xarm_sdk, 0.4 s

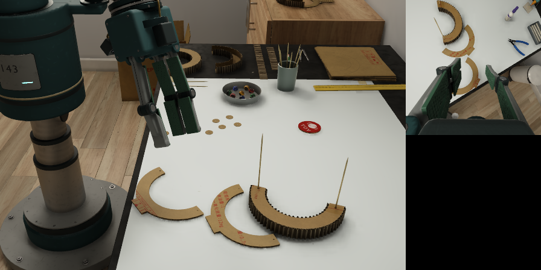R 664 521 174, 35 28 -89, 85 -49 18, 64. Camera 1329 596 589, -84 -2 -54, -3 100 0
arm.set_servo_cartesian([664.1, 520.8, 173.8, 168.7, -24.2, 64.6])
arm.set_gripper_position(332)

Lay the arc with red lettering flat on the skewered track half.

arm.set_servo_cartesian([696.2, 570.1, 131.6, 179.7, -13.2, 40.5])
